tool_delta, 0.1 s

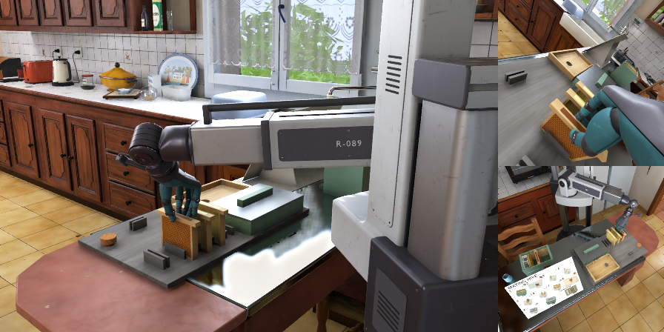R -170 437 1054, -3 100 3, 48 -1 88, 13, tips 16 34 122, 22 63 123, 4 60 122, -12 57 119, -27 58 108. Base. Camera 550, 0 29 96, 100 0 0

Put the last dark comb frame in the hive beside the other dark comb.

R500500498500500500487t501520492i499486496m500495498r500497499l500500500
